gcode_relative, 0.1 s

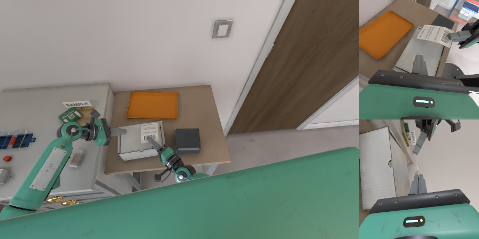R 462 46 156, 82 57 1, 0 -1 100, 0. L 532 163 157, 20 -76 -62, -97 -25 0, 0. Base. Head -11 57. Camera 121 -13 837, 53 -11 -84, -20 -98 0

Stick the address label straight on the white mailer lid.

T1 G91 G1 X4.8 Y11.0 Z-5.8 A0.0 B-0.1 C0.8 S0.4
T2 G91 G1 X0.1 Y0.3 Z-0.1 A0.0 B0.0 C0.0 S0.1
